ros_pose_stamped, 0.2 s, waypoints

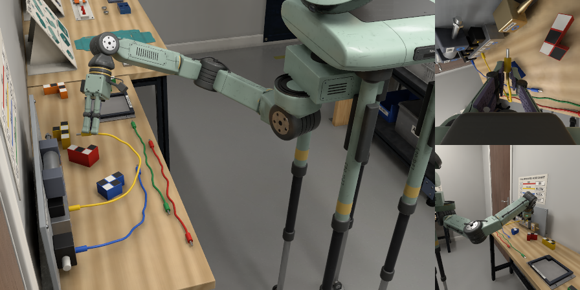R 773 -180 154, 31 59 -75, -34 -67 -66, 13. Base. Camera 860 1127 973, -28 -78 -57, -95 32 2
pose: {position: {x: 0.7727, y: -0.1800, z: 0.1536}, orientation: {x: -0.909, y: 0.218, z: -0.086, w: 0.344}}
gripper: {position: 0.0128}
base: {forward: 0.0000, left: 0.0000, turn_left: 0.000}

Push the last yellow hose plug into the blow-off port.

pose: {position: {x: 0.7863, y: -0.1759, z: 0.1306}, orientation: {x: -0.907, y: 0.145, z: -0.087, w: 0.386}}
gripper: {position: 0.0005}
